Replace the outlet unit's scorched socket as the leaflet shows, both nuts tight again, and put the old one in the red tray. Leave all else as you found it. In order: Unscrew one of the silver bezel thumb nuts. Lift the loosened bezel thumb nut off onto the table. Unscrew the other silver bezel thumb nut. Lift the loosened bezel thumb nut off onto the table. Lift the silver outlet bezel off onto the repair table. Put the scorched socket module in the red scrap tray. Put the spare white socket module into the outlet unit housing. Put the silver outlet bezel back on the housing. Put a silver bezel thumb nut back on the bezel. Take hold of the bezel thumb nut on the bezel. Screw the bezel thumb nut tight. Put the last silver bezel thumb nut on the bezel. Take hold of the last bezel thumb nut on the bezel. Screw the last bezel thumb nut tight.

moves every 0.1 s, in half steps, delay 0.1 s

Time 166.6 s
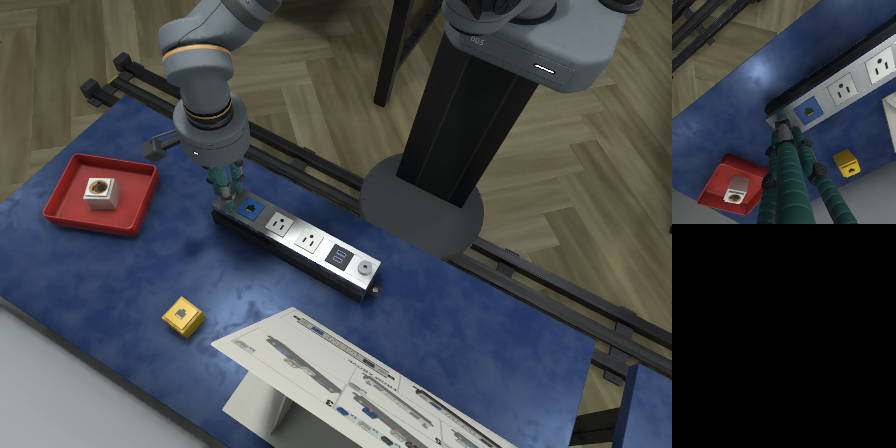C560 R465669365500600500593500464023e508564390

hold
hold
hold
hold
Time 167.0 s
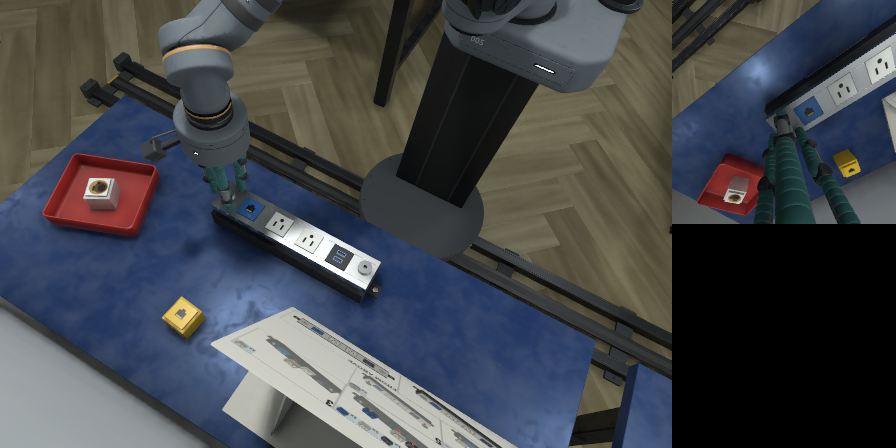C560 R465669365500600500593500464036e508564390

R500494500
R500476500
R500456500496500503540
R504436501485500507540
R509424502472498512540
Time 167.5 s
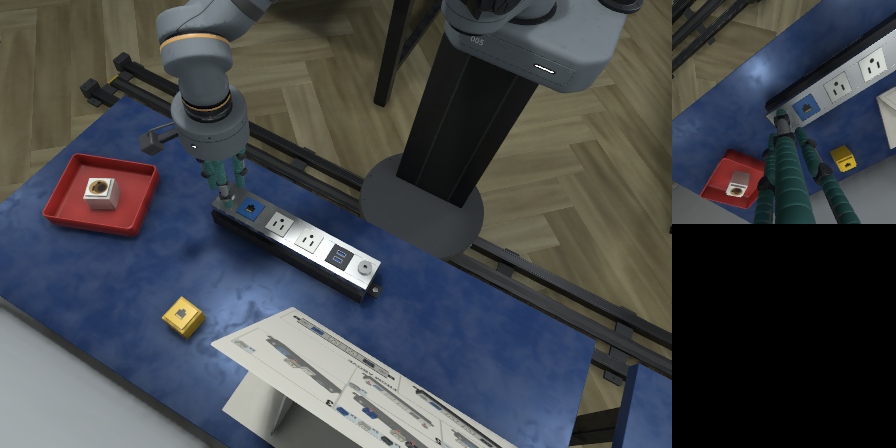C560 R465662365498600497593501464041e512556393

R511422506464498515540
R516426509461500518538
R523432512461500518500
R526438517464500515500
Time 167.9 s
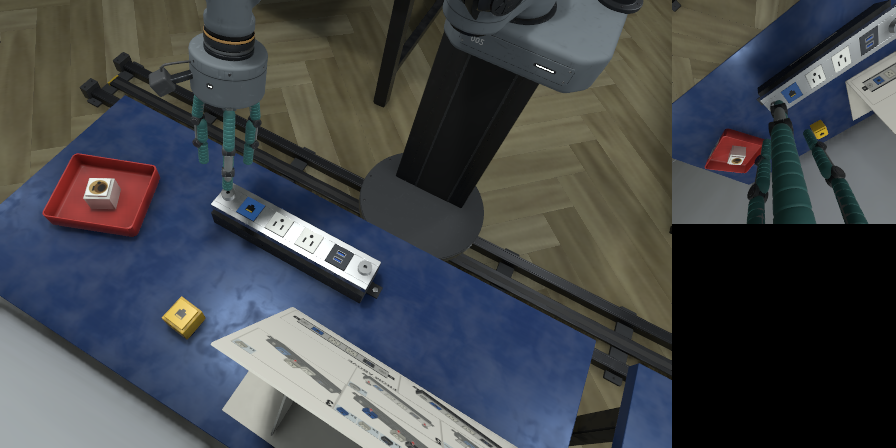C560 R468645366485594471593504464075e525538407

R522450518474500511500
R515466511483500506500
R509486502492500502500
hold
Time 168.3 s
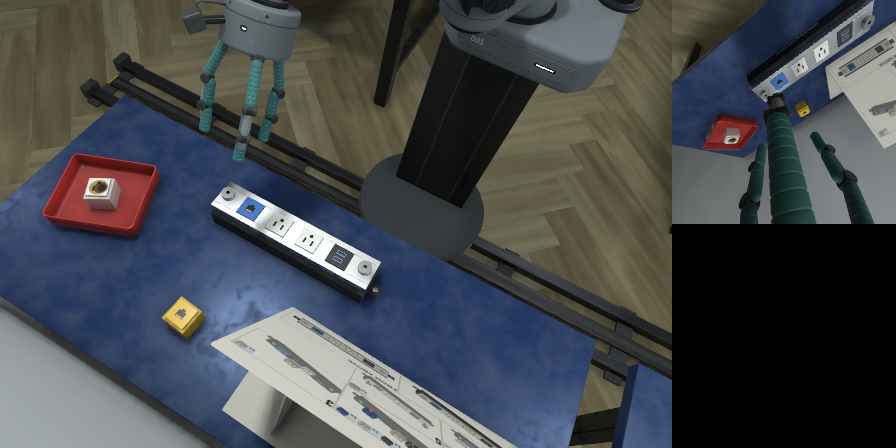C560 R472635369477586455593505463090e532533415

hold
hold
hold
hold
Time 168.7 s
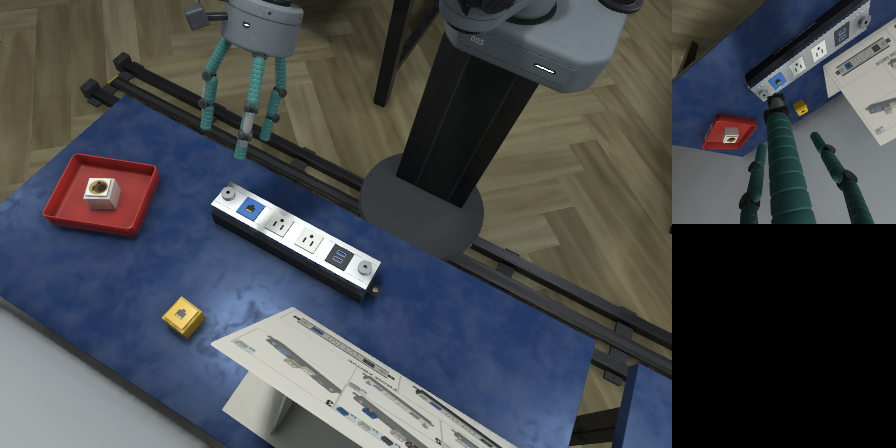C560 R472636369477586455593505463090e532533414

hold
hold
hold
hold
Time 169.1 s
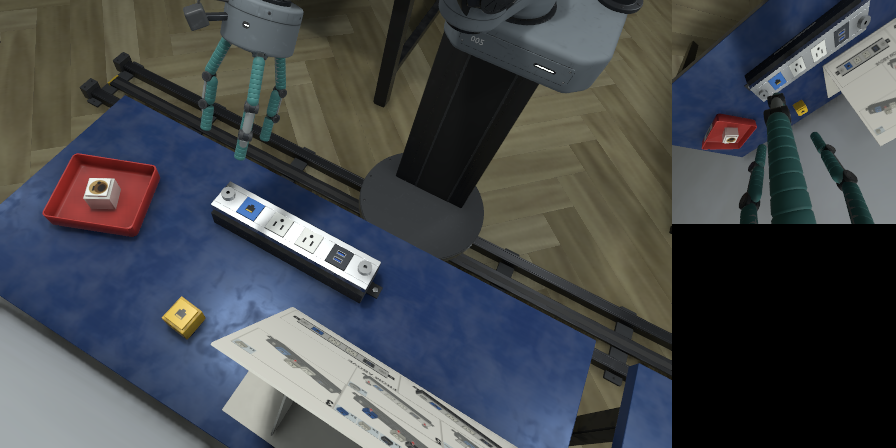C560 R472636369477586455593505463090e532533414

hold
hold
hold
hold
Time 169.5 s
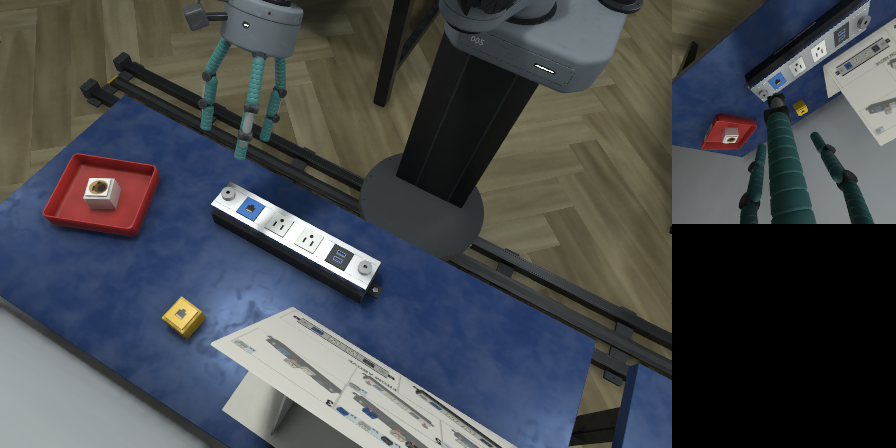C560 R472636369477586455593505463090e532533414

done
